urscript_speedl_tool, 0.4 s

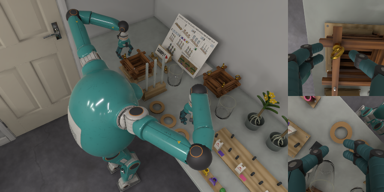R 245 972 619, 0 100 -1, -97 0 23, 25, tips 0 -22 146, 12 21 147, -12 20 146. L -126 1041 1214, -1 100 0, 85 0 53, 46, tips 0 32 146, 12 -31 147, -12 -31 146. Base. Camera 1178, 1 78 63, 100 -1 0

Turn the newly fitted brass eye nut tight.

speedl(in_tool([0.000, 0.000, 0.000, 0.00, 0.00, 0.00]), a=5) # right
rq_move(204) # right
set_thumb([0.000, 0.000, 0.000]) # right
set_index([0.000, 0.000, 0.000]) # right
set_middle([0.000, 0.000, 0.000]) # right
speedl(in_tool([-0.001, 0.010, 0.001, -0.01, -0.01, -2.10]), a=5) # left
rq_move(162) # left
set_thumb([0.000, 0.000, 0.000]) # left
set_index([0.000, 0.000, 0.000]) # left
set_middle([0.000, 0.000, 0.000]) # left
set_base([0.000, 0.000, 0.000])
